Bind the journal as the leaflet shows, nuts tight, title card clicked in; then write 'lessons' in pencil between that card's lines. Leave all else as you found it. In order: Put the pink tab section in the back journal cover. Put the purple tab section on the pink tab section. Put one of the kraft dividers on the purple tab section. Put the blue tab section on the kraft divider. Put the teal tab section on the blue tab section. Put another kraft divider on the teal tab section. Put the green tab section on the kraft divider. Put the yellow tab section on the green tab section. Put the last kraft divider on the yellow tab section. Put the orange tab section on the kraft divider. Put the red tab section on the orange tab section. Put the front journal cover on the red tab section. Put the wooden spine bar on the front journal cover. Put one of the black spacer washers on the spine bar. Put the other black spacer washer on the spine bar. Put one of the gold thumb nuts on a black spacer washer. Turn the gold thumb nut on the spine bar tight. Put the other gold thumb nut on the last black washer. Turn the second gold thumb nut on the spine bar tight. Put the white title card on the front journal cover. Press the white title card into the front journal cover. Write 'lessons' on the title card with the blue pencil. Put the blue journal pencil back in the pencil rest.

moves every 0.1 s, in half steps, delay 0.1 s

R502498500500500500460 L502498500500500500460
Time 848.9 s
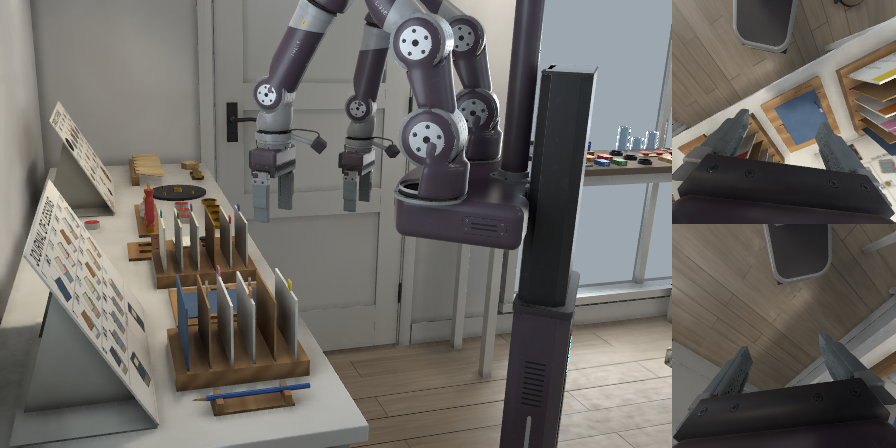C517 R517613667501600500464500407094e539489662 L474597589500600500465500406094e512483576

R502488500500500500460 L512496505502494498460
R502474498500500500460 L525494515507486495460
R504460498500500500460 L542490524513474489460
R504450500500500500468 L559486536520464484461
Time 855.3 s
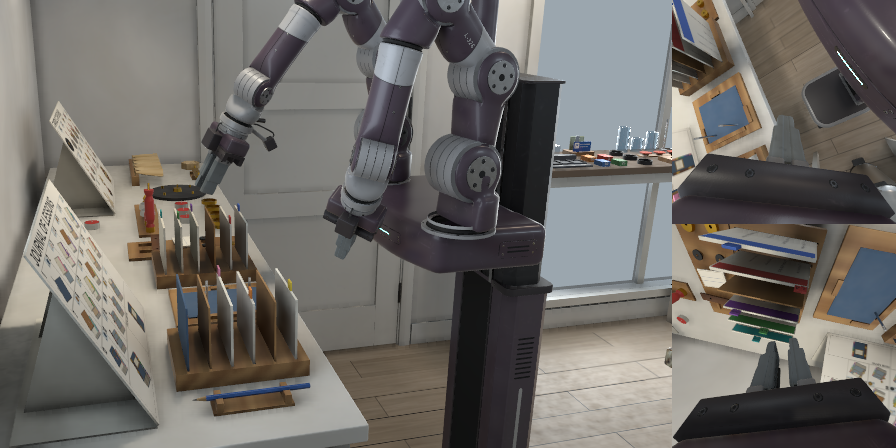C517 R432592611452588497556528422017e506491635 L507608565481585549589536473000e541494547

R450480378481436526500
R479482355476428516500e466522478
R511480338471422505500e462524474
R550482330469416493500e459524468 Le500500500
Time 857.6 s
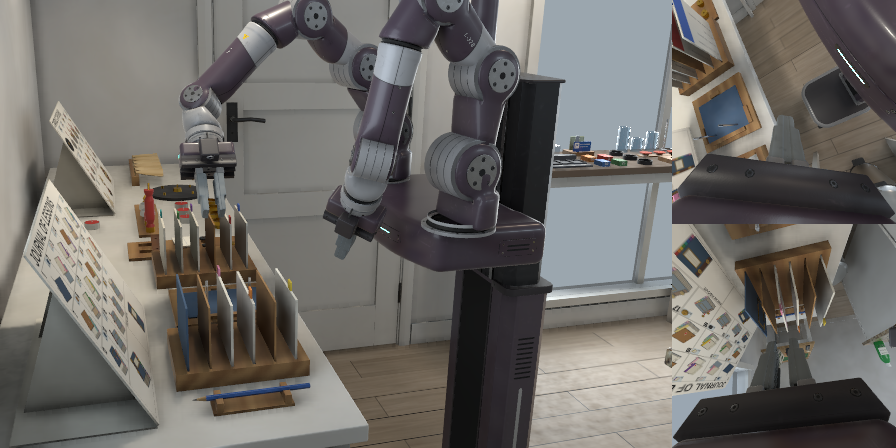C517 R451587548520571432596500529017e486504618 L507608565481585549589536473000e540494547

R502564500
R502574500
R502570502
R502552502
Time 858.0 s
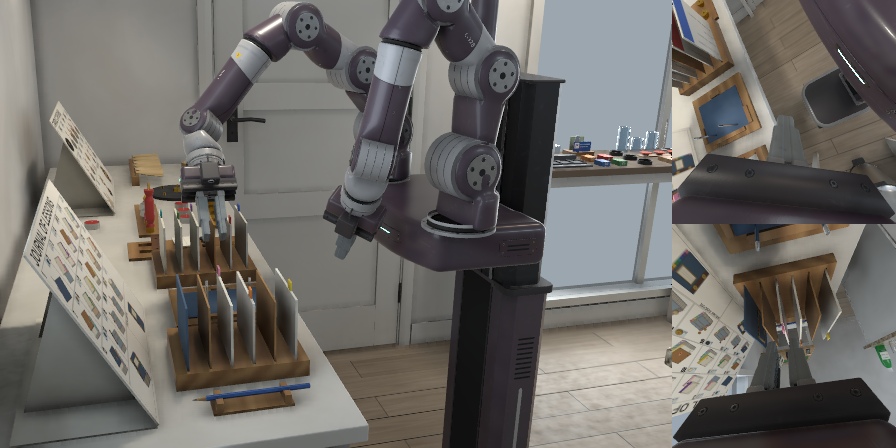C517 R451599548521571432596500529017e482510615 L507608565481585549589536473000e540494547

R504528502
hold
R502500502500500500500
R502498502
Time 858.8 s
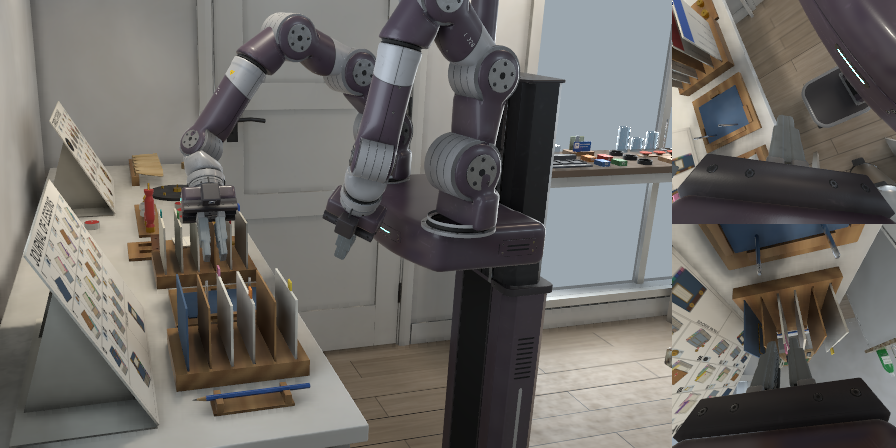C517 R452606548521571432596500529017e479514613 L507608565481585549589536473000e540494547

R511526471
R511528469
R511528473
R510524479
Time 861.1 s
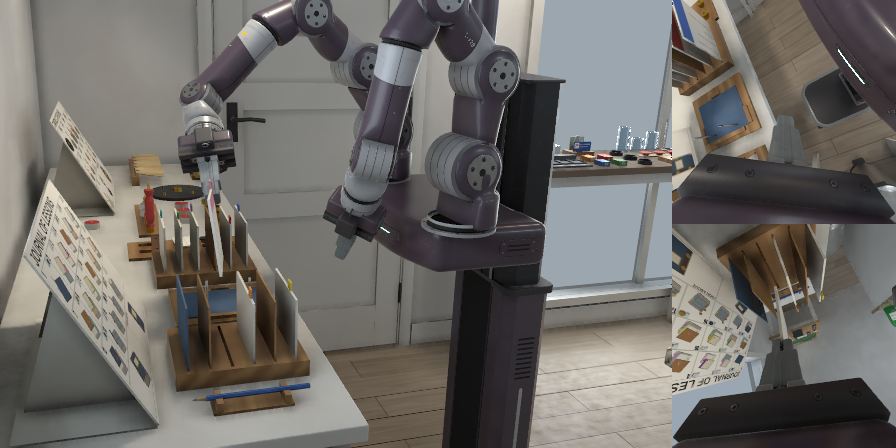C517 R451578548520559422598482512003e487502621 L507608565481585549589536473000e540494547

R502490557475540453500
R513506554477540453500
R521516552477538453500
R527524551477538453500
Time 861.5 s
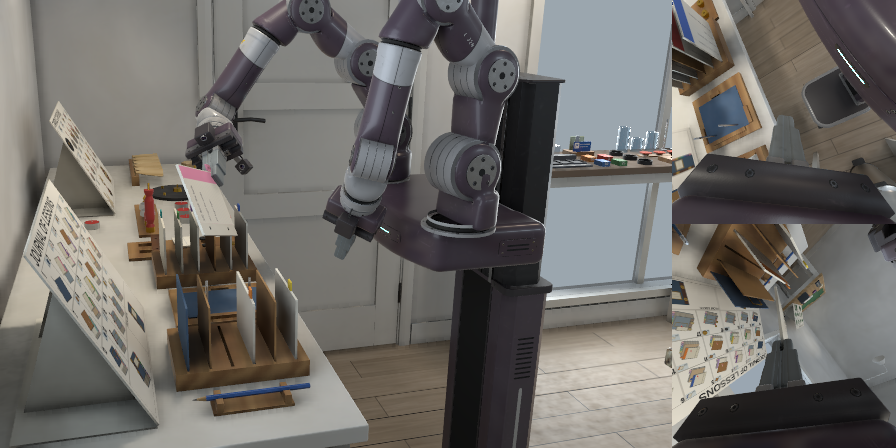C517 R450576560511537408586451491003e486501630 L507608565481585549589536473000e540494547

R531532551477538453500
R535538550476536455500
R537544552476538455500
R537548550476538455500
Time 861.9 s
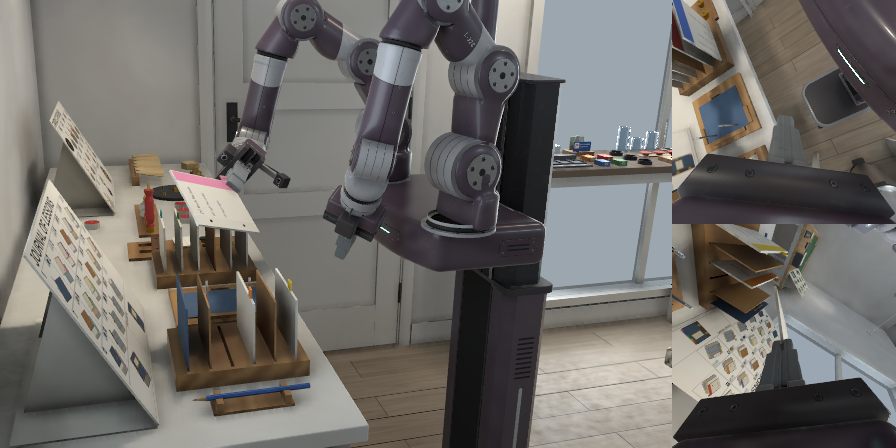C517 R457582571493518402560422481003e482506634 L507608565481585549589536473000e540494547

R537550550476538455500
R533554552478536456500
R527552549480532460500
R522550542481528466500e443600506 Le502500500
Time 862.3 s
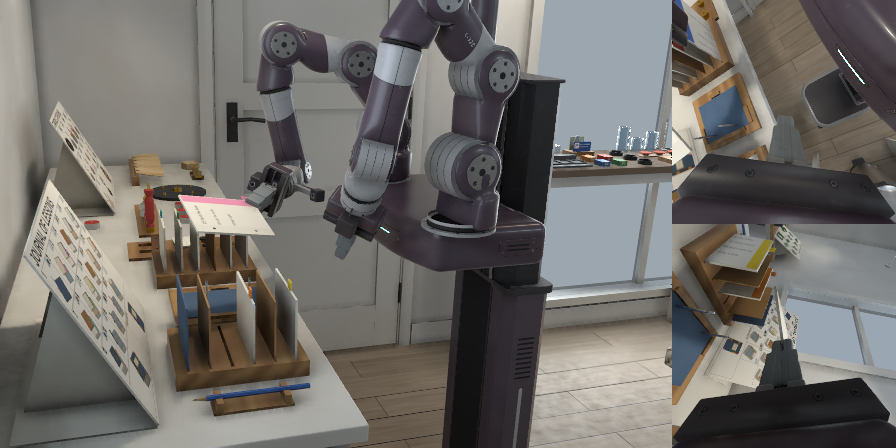C517 R464593582469508405526405484003e473520636 L507608565481585549589536473000e540494547

R512548535485524472500
R499546528490516483500
R488544523493508491500
R482540518
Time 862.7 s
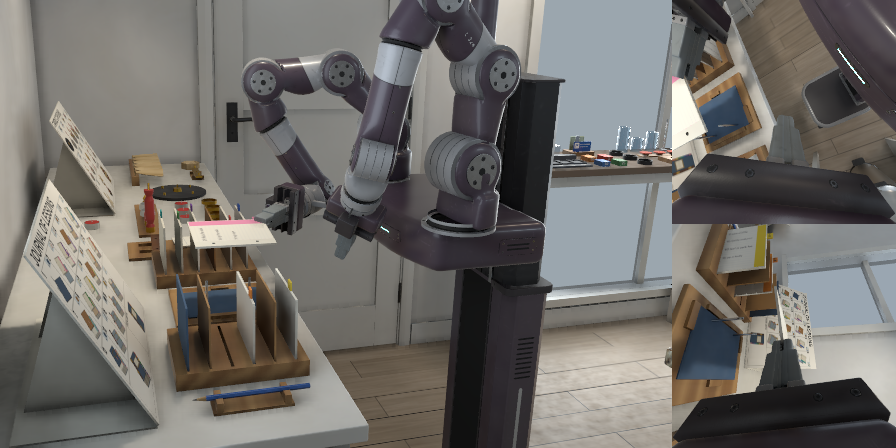C517 R467604590454505411504400492003e464539639 L507608565481585549589536473000e540494547

R481536512500502498500
R487520507
R496506502
hold
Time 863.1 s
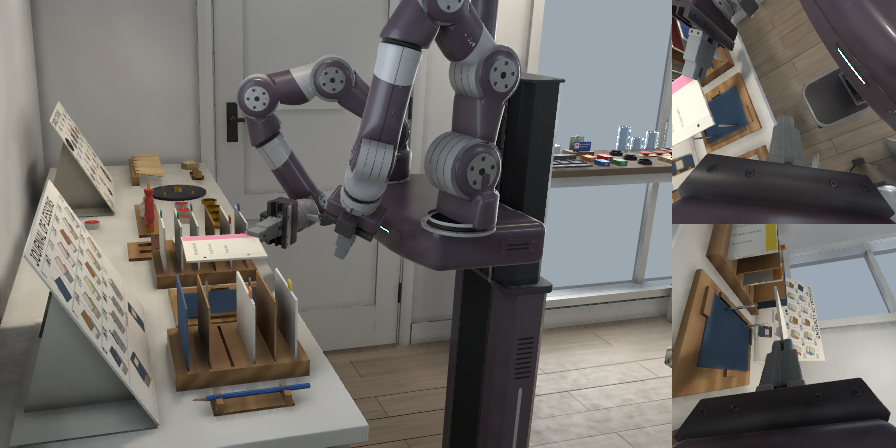C517 R463611593452505412502400494003e461546643 L507608566481585549589536473000e540494547

hold
hold
hold
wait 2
R504514498
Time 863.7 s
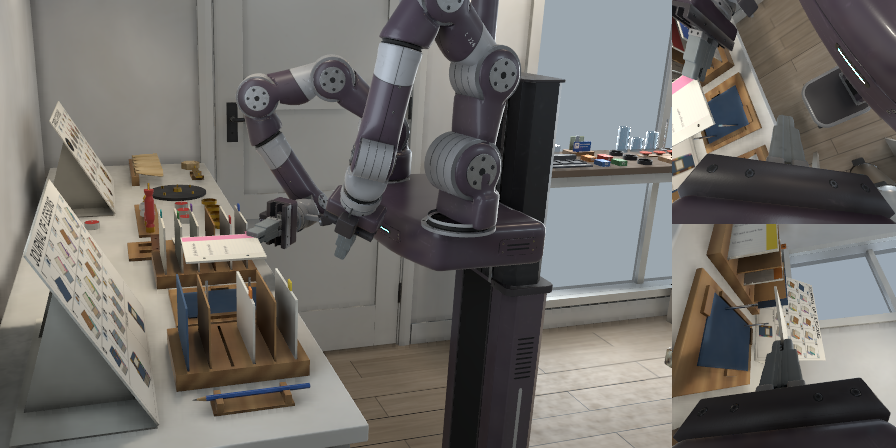C517 R463611593452505412502400493003e461546643 L507608565481585549589536473000e540494547

R506530499
R506536499498500498500
R506532499
R506520499
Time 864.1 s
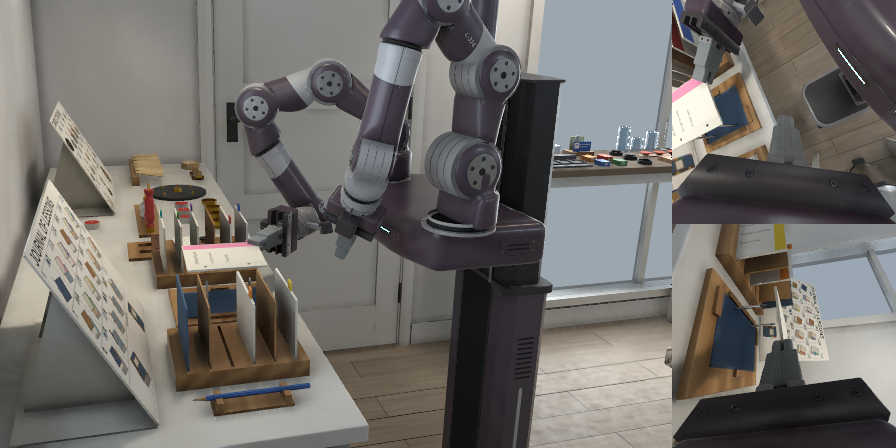C517 R464616593453504412501400494003e460552643 L507608565481585549589536473000e540494547

hold
hold
hold
hold
hold
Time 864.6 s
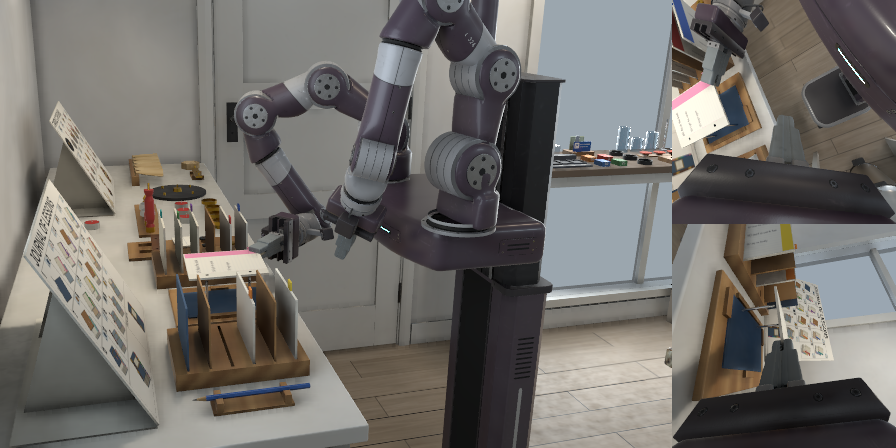C517 R464619592452505412501400494003e460555642 L507608565481585549589536473000e540494547

hold
R502500500
R502502500
R502504500
R502506500
R502508500
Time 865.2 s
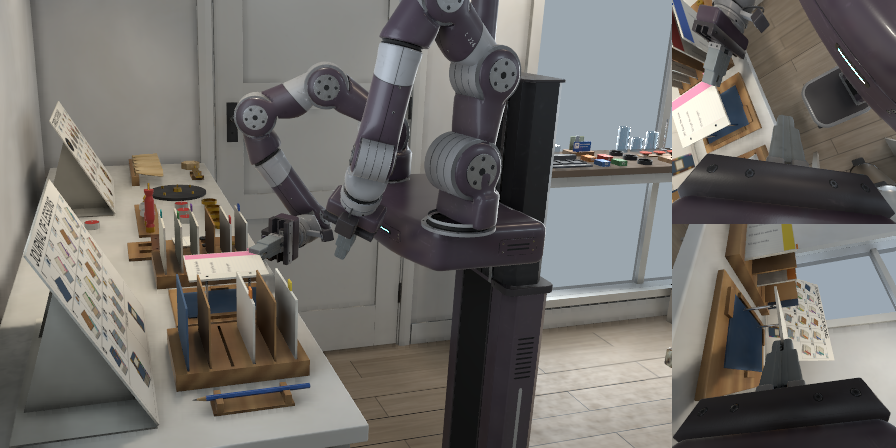C517 R464620592452505412501400494003e460556642 L507608565481585549589536473000e540494547

R502508500
R502508500
R502510500
R502498500500500500500
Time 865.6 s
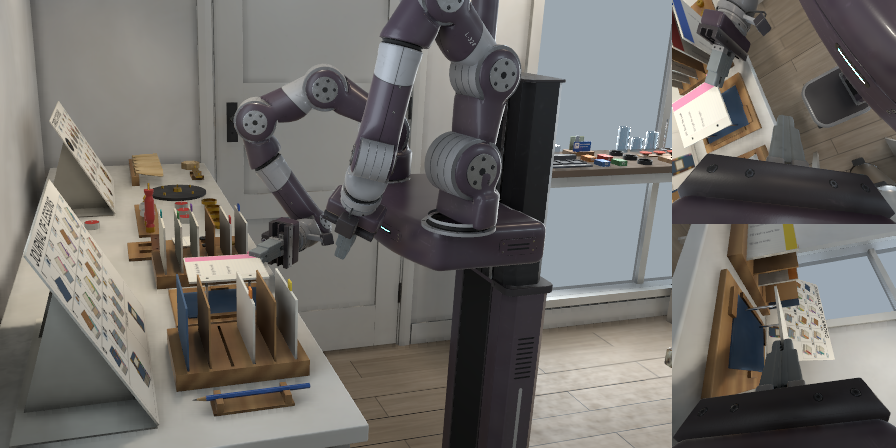C517 R464621592452503412501400496003e460559642 L507608565481585549589536473000e540494547

R502496500504500498500
hold
hold
hold
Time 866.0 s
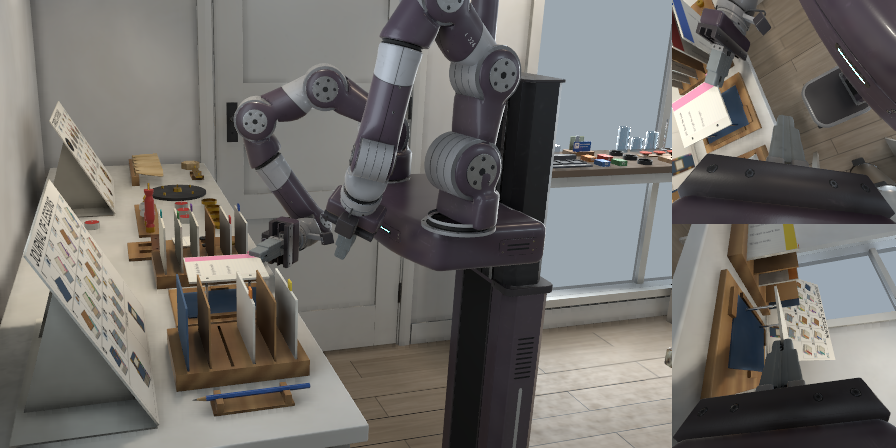C517 R464621592452504412501400495003e460558642 L507608565481585549589536473000e540494547

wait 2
R502498500
R502494500504498498500
R502492500
R502494500502500500500
R500498500
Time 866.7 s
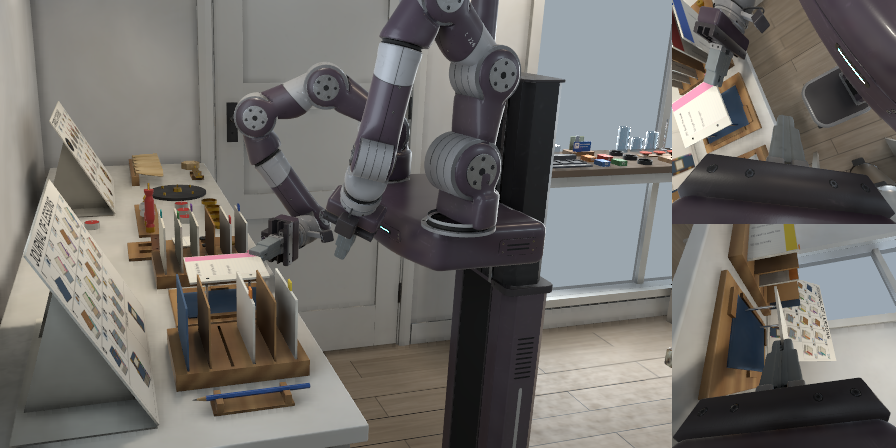C517 R464620592453506412500400493003e460556642 L507608565481585549589536473000e540494547

R500502500
R500506500
R502508500
R502508500
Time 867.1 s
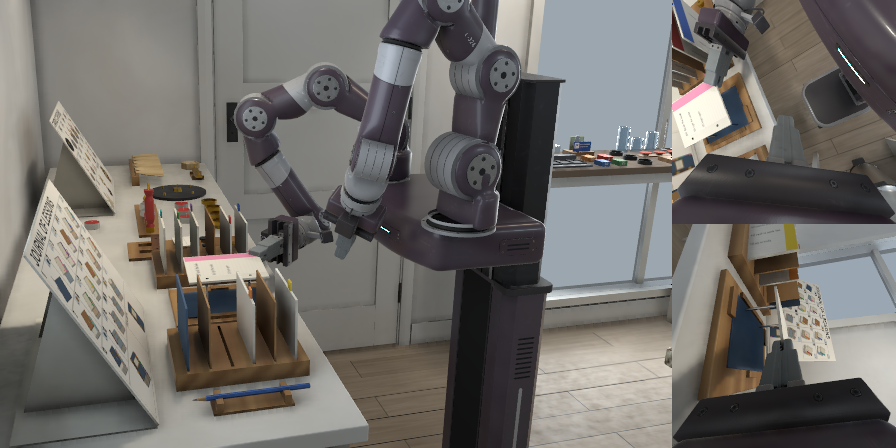C517 R464621592453505412501400494003e460557642 L507608565481585549589536473000e540494547

R502498500500500500500
R502498500504500500500
hold
hold
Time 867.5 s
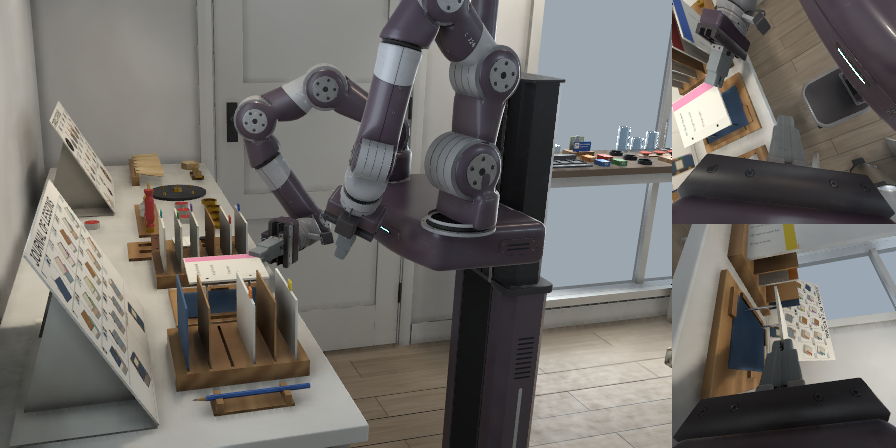C517 R464621592453504412501400495003e460558642 L507608565481585549589536473000e540494547

R500500500
hold
hold
R502498500504500498500
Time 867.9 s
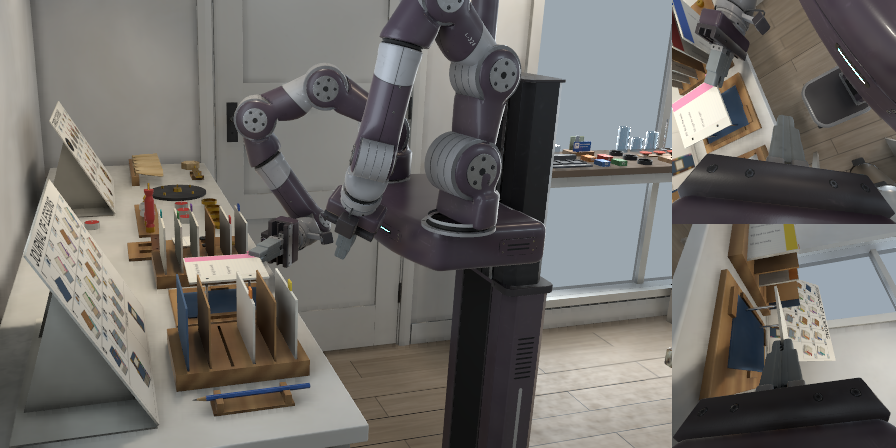C517 R464621592453504412501400495003e460558642 L507608565481585549589536473000e540494547

R502494500
R502492500
hold
R500500500
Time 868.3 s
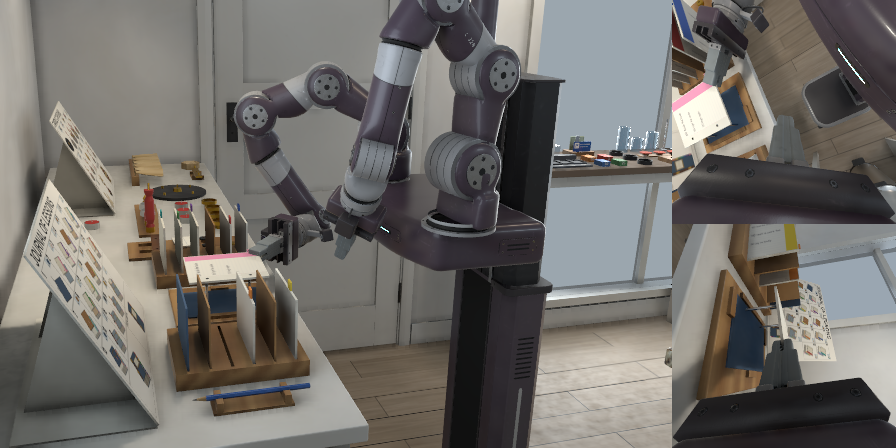C517 R464620592453507412500400493003e460556642 L507608565481585549589536473000e540494547

R500504500
R502506500
R502508500502500500500
R502510500
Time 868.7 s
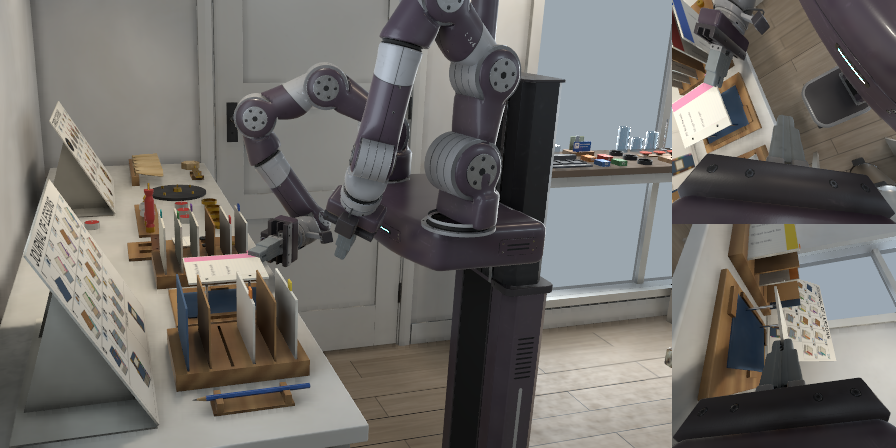C517 R464621592453505412501400494003e460557642 L507608565481585549589536473000e540494547

R502508502
R502504502
hold
hold
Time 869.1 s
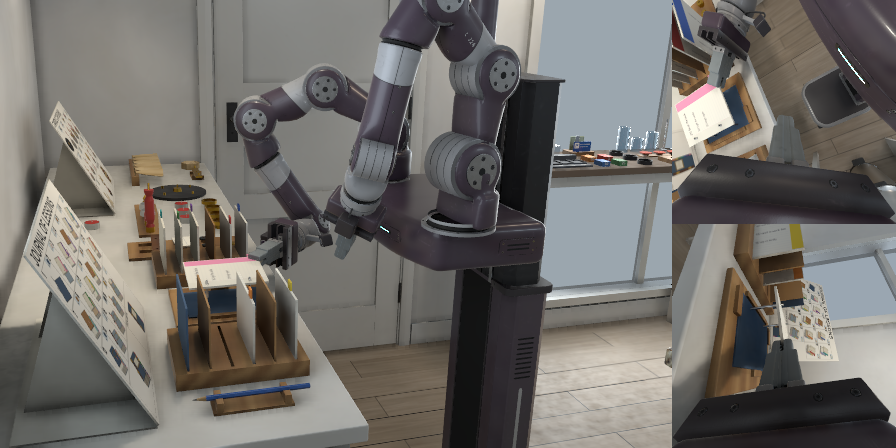C517 R464623592453506412500400492003e460558642 L507608565481585549589536473000e540494547

R502500500
R502506500504500502500
R502512498506500503500
R502522498512500503500
R502532498518500502500
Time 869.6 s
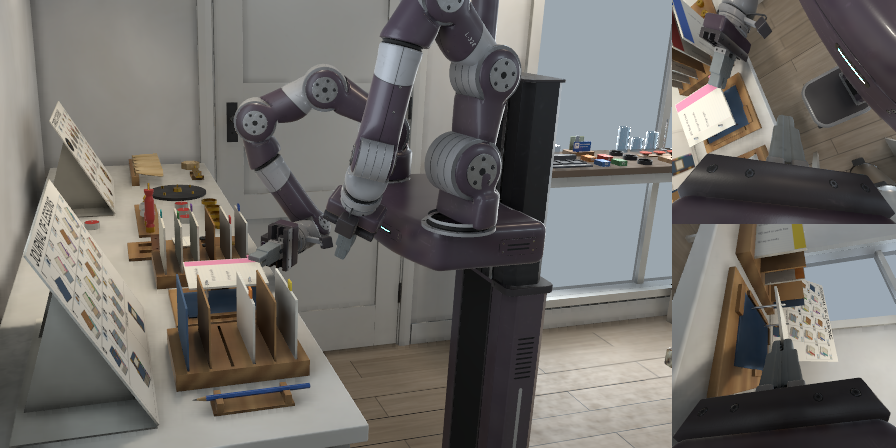C517 R464624592453506412502400492003e460559642 L507608566481585549589536473000e540494547

R502532498516500502500
R502528498514500503514
R502516500
R502504500504500502500
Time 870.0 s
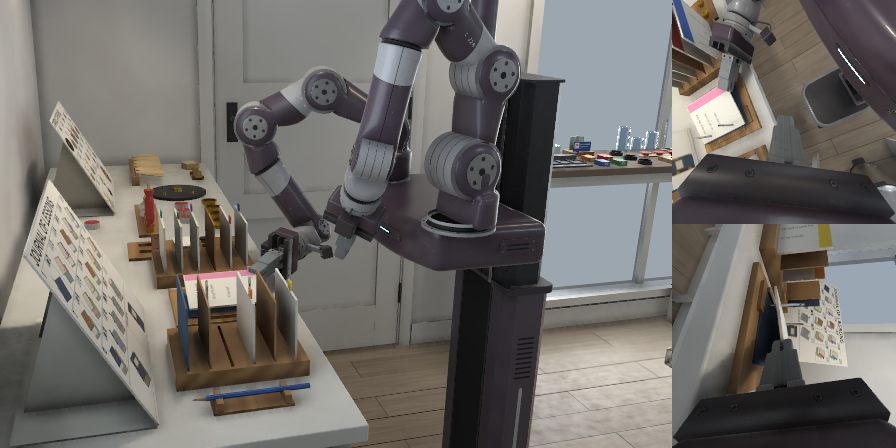C517 R464631592453515413504402481005e460561640 L507608565481585549589536473000e540494547

hold
hold
hold
R502498504
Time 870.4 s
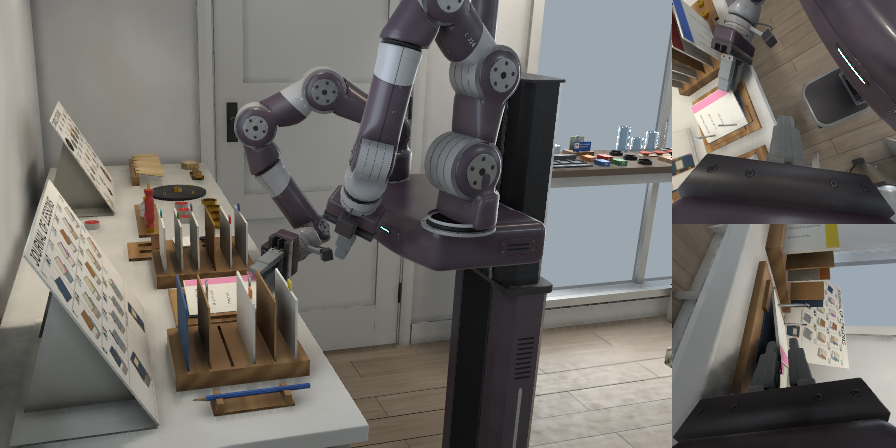C517 R464631592453516413505402479017e460561639 L507608565481585549589536473000e540494547

R512498519500496500500
R523496535500492500500
R527488547500488502500
R525478549503484508500
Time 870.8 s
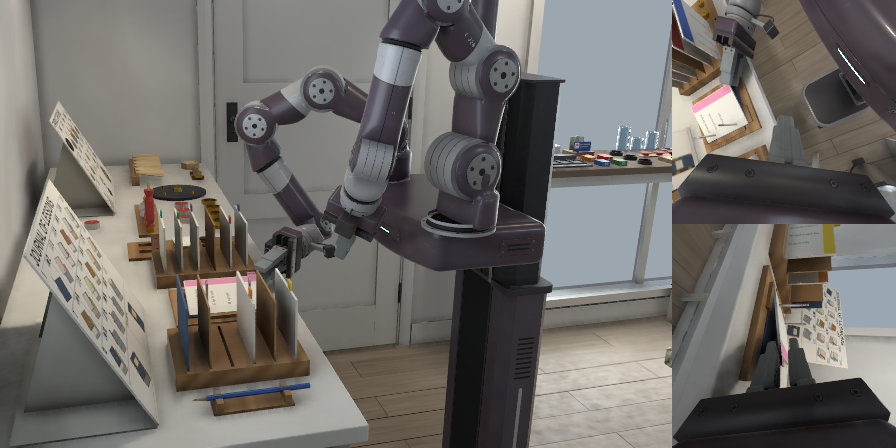C517 R467631596456516412506402479017e460561648 L507608565481585549589536473000e540494547

R520452544508478519500
R512426537513472528500
R508406535516466536500
R504396537520462542500
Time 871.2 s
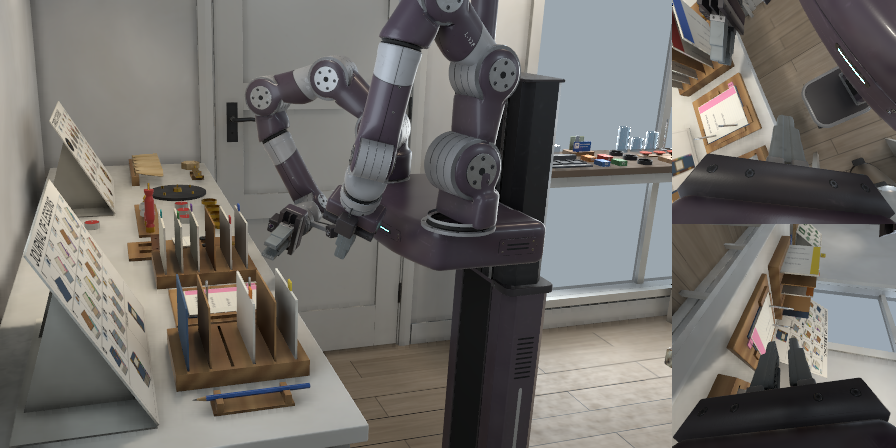C517 R470619606468517407524406474017e465549668 L507608566481585549589536473000e540494547

R493402544519460546500
R481414550519458546500
R464432557519458546500
R449450561520456544500
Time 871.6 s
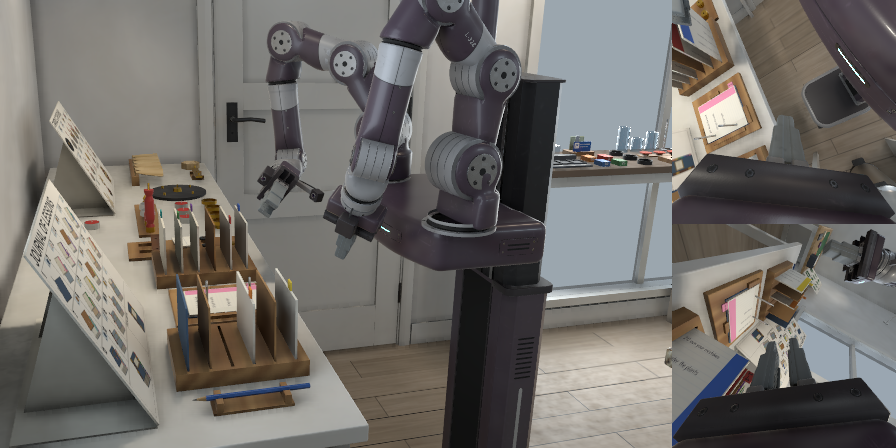C517 R468600616489526404560425473017e476519671 L507608566481585549589536473000e540494547

R435466566520456544500
R422480570522456544500
R414492574522458542500
R410500571520460542500
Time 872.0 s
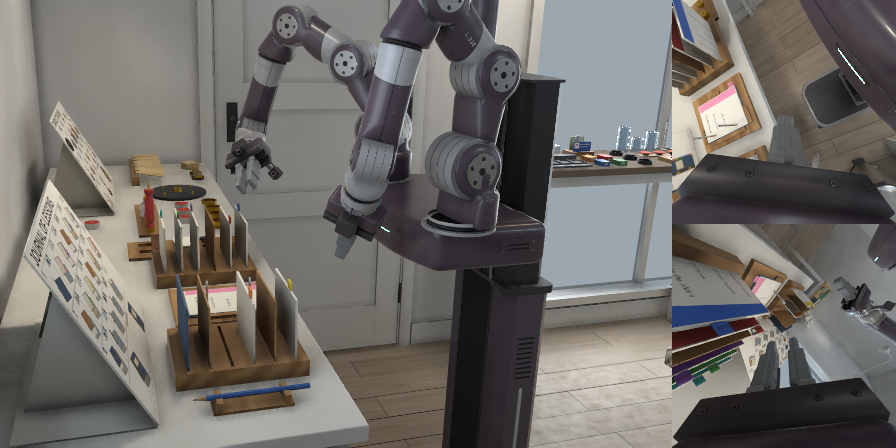C517 R453594631508541409587452486017e480510670 L507608566481585549589536473000e540494547

R408508569520458544500
R407516565522458544500
R410530549522460542500
R418544532520462540500
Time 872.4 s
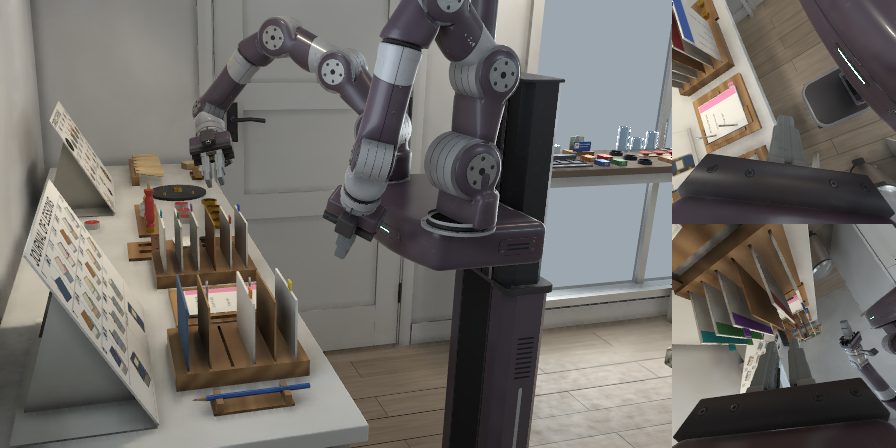C517 R434597647519558421598481510017e472516671 L507608566481585549589536473000e540494547

R434546513517470532500
R454540501512480523500
R476522498507490515500
hold
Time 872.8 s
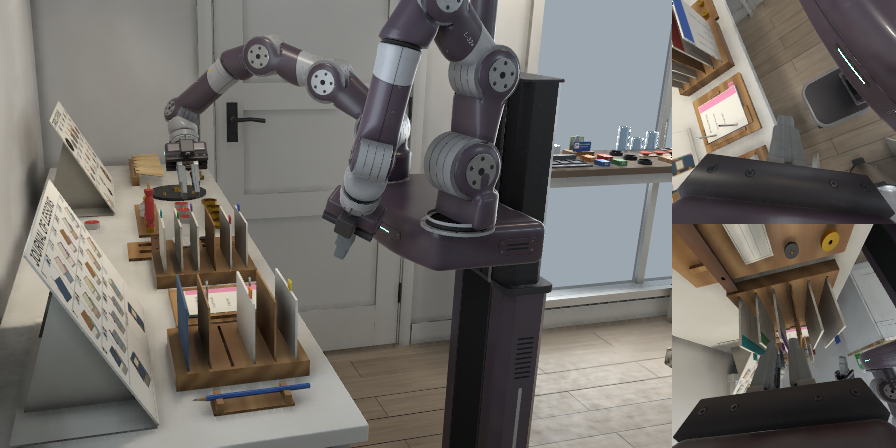C517 R421606650522570432596498529017e463526670 L506608566481585549589536473000e540494547

R502500498
hold
hold
R502498498
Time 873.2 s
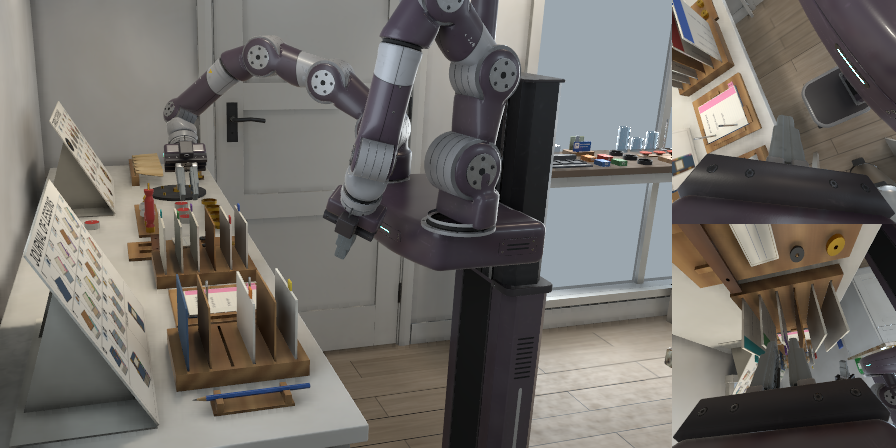C517 R421606650521571433596500529017e463527669 L507608566481585549589536473000e540494547

hold
hold
R504496498
hold
R504498498
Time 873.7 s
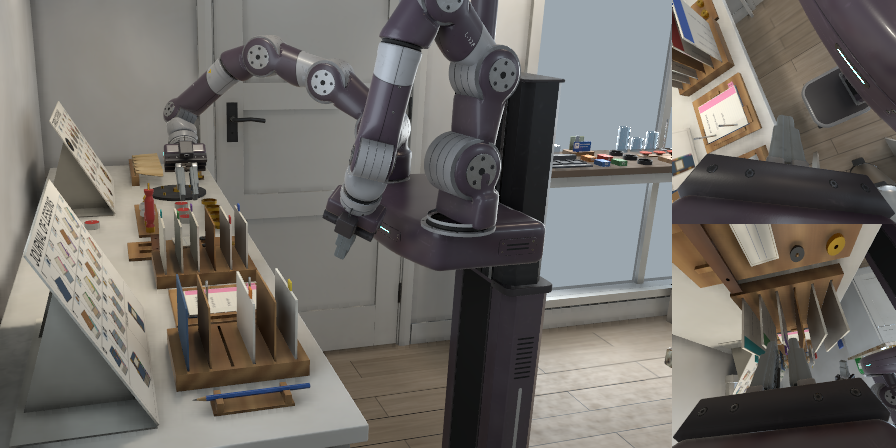C517 R421606650521571433596500529017e463527669 L507608566481585549589536473000e540494547

hold
hold
hold
R505508488
R506518477
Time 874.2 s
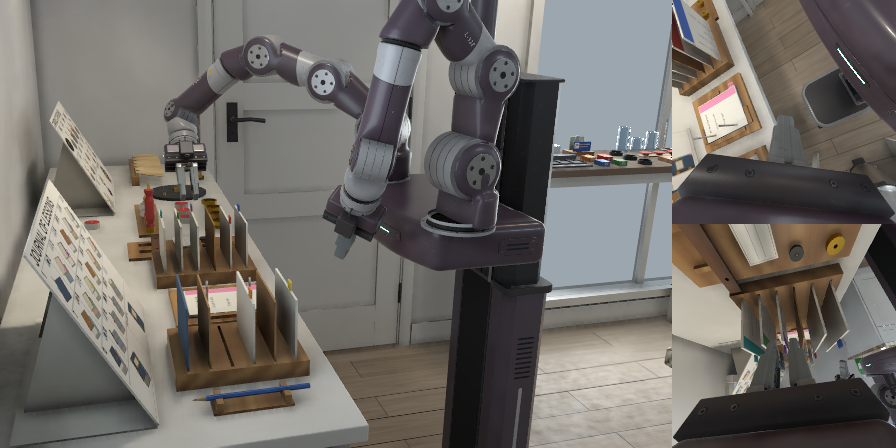C517 R421606649521571433596500529017e463527669 L507608566481585549589536473000e540494547

R509526469
R511530467
R511528469
R511522475
